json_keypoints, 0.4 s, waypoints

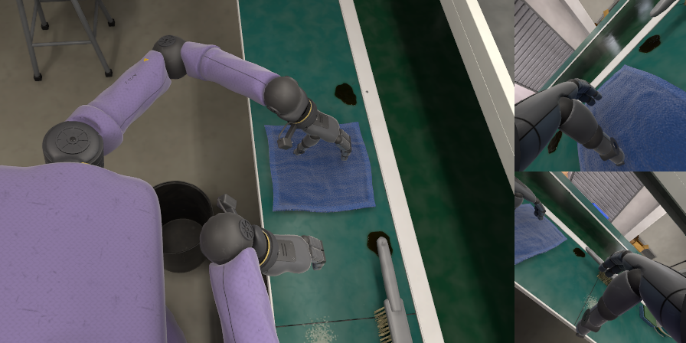R 523 -4 944, 0 0 -100, 100 0 0, 83, tips 17 -11 104, 26 92 107, 7 92 107. L 659 287 803, 0 0 -100, -99 14 0, 83, tips 17 11 104, 26 -92 107, 7 -92 107. Camera 415 -280 1767, 9 48 -87, 99 -13 3
{"right": {"points": [523.2, -3.9, 1064.1, 471.7, -4.1, 944.1, 574.3, -4.1, 944.0], "thumb": [16.7, -10.8, 104.2], "index": [26.3, 91.7, 106.6], "middle": [7.2, 91.7, 106.6]}, "left": {"points": [658.9, 286.1, 922.9, 608.3, 294.0, 802.8, 709.8, 279.3, 802.9], "thumb": [16.7, 10.8, 104.2], "index": [26.3, -91.8, 106.6], "middle": [7.2, -91.8, 106.6]}}

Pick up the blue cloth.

{"right": {"points": [523.2, -3.8, 1064.1, 471.8, -3.9, 944.2, 574.4, -3.8, 944.1]}, "left": {"points": [659.0, 287.7, 888.6, 607.5, 294.7, 768.9, 709.0, 280.0, 768.3]}}
